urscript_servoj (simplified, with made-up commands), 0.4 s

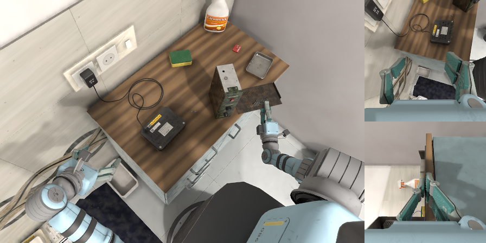R joints -17 22 45 -108 -61 73, 211 -584 1, 56 -83 0, 0 0 -100, 1. L joints 46 -7 76 34 -102 113, 532 22 223, 20 -63 -75, -98 -16 -13, 92. Torso joints 372. Camera 247 53 952, 20 -34 -92, -80 -59 4
right: servoj([-0.2904, 0.3855, 0.7813, -1.8866, -1.0565, 1.2757])
right: rq_move(252)
left: servoj([0.7942, -0.1187, 1.3257, 0.5896, -1.7754, 1.9805])
left: rq_move(59)
set_torso([0.372])

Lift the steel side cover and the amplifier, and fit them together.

right: servoj([-0.3072, 0.3908, 0.8169, -1.8672, -1.0516, 1.2524])
right: rq_move(254)
left: servoj([0.7933, -0.1182, 1.3269, 0.5902, -1.7757, 1.9805])
